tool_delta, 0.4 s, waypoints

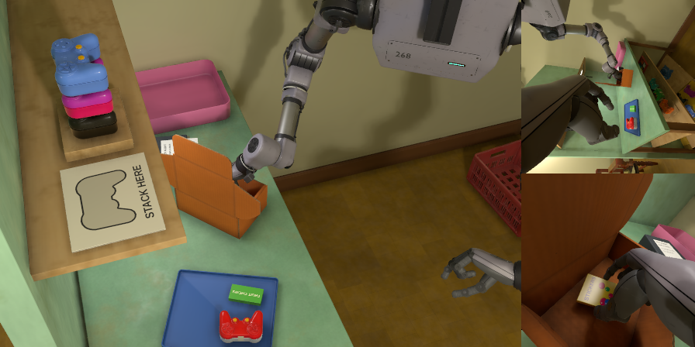R -103 1343 1171, -5 97 -25, -96 2 29, 34, tips 15 12 124, 23 76 125, 5 45 63, -12 43 55, -28 40 51. L 421 1122 750, -72 67 -15, 43 27 -86, 17, tips 15 -24 124, 22 -68 126, 5 -43 74, -11 -40 66, -27 -37 60. Base. Camera 1382, 0 72 69, 100 -1 0

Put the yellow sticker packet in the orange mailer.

R495500518500500500485t501509500i499491498r500500500l500500500 L500500500500500500499t500500500i500500500m500500501r500499500l500500501 B500500500
